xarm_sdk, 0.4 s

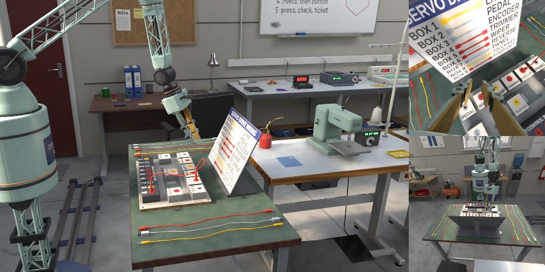R 782 123 976, 38 -13 -92, -61 -78 -14, 31. Base. Camera 489 -1459 1556, 20 92 -34, 98 -21 0
arm.set_servo_cartesian([781.9, 122.9, 976.0, -171.3, -22.1, -41.2])
arm.set_gripper_position(150)
base.move(0.0, 0.0, 0.0)

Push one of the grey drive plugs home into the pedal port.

arm.set_servo_cartesian([829.6, 214.5, 956.5, -169.7, -31.9, -33.1])
base.move(-0.1, 0.0, 0.0)
